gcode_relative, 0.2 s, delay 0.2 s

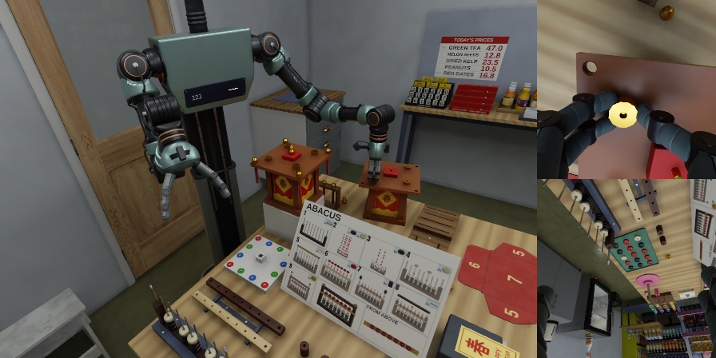R 541 -238 398, 56 0 -83, 0 100 0, 126, tips 0 -75 146, 12 74 147, -12 74 147. L 481 441 195, 0 0 -100, -64 77 0, 15, tips 0 16 145, 12 -16 146, -12 -16 146. Base. Camera 1142 -350 795, -76 39 -52, 50 86 -8

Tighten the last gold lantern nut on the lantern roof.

T2 G91 G1 X1.0 Y0.2 Z0.0 A-0.1 B0.0 C-24.1 S0.2
